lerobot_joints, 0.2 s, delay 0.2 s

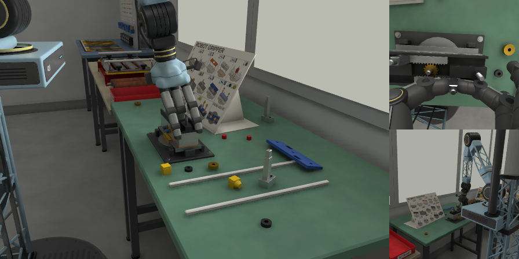R joints 2 29 -17 138 68 14 -1, 516 -121 106, 17 3 -99, 15 -99 0, 6, tips 0 -17 157, 30 96 176, 0 12 159, -30 95 176. Torso joints 606. Base. Camera 371 -1009 423, 20 91 -36, 98 -21 1
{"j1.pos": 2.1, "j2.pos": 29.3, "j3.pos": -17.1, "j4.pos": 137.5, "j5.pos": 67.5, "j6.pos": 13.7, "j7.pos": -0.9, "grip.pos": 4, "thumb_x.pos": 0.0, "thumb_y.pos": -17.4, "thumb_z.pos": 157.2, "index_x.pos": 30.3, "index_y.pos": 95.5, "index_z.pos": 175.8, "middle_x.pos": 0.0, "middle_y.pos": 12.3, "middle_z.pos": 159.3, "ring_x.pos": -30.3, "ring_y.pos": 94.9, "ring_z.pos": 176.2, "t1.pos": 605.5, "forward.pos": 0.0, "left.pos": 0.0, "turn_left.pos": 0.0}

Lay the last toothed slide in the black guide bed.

{"j1.pos": 2.6, "j2.pos": 29.5, "j3.pos": -16.6, "j4.pos": 137.5, "j5.pos": 68.1, "j6.pos": 13.5, "j7.pos": -1.5, "grip.pos": 4, "thumb_x.pos": 0.0, "thumb_y.pos": -18.3, "thumb_z.pos": 157.2, "index_x.pos": 30.3, "index_y.pos": 95.2, "index_z.pos": 176.0, "middle_x.pos": 0.0, "middle_y.pos": 12.4, "middle_z.pos": 159.3, "ring_x.pos": -30.3, "ring_y.pos": 94.5, "ring_z.pos": 176.4, "t1.pos": 605.5, "forward.pos": 0.1, "left.pos": 0.0, "turn_left.pos": 0.0}
